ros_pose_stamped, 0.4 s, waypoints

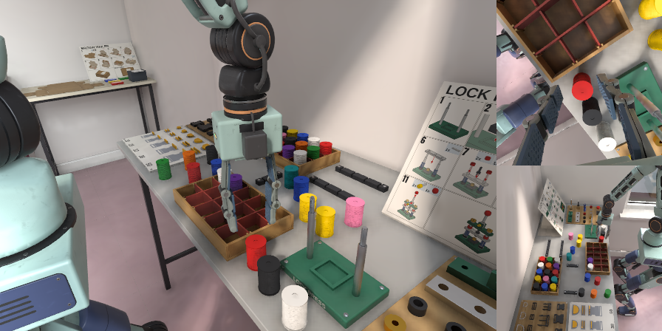R 362 -51 878, 0 1 -100, 98 -21 0, 56. Base. Camera 168 -449 1184, 39 81 -43, 89 -46 -5
pose: {position: {x: 0.3619, y: -0.0508, z: 0.8775}, orientation: {x: -0.777, y: -0.629, z: -0.006, w: 0.004}}
gripper: {position: 0.0556}
base: {forward: 0.0000, left: 0.0000, turn_left: 0.000}

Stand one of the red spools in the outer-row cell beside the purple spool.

pose: {position: {x: 0.3577, y: -0.0649, z: 0.8701}, orientation: {x: -0.772, y: -0.636, z: 0.001, w: 0.000}}
base: {forward: -0.0001, left: 0.0001, turn_left: 0.000}
